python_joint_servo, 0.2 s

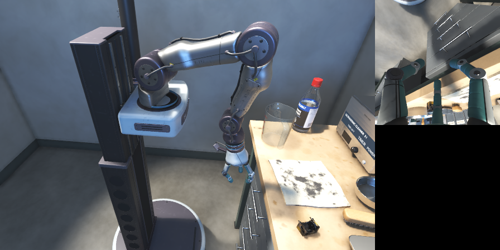R joints 16 63 134 -31 -36, 348 -81 234, 24 -7 -97, 92 35 20, 50, tips 0 -33 123, 27 16 123, -27 16 123. Torso joints 761. Camera 221 -619 822, -9 81 -58, 99 11 0
arm.servo_j([0.275, 1.102, 2.338, -0.549, -0.626])
arm.gripper.move(0.050)
arm.move_thumb(0.000, -0.033, 0.123)
arm.move_index(0.027, 0.016, 0.123)
arm.move_middle(-0.027, 0.016, 0.123)
torso.move(0.761)

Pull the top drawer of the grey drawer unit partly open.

arm.servo_j([0.189, 1.311, 2.282, -0.816, -0.398])
arm.gripper.move(0.052)
arm.move_index(0.028, 0.016, 0.123)
arm.move_middle(-0.028, 0.016, 0.123)
